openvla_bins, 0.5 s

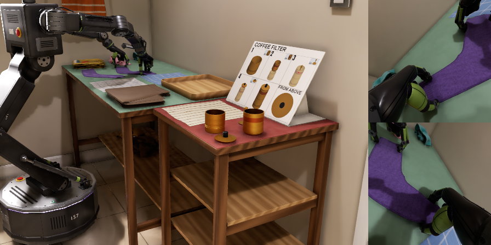R -249 -314 2379, 0 95 32, 35 -30 89, 60, tips 15 11 124, 24 85 126, 6 86 125, -10 40 65, -21 39 59. L -429 -384 2571, 1 95 32, -96 10 -28, 54, tips 15 -14 125, 24 -83 126, 6 -83 125, -10 -40 65, -21 -39 59. Base. Camera 1243, -1 -95 -31

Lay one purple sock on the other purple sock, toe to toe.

128 128 128 128 128 128 0 129 148 123 127 112 125 127 112 126 128 128 124 129 128 125 128 128 128 128 128 128 62 128 116 128 128 142 128 128 142 128 128 128 128 128 128 128 128 128 128
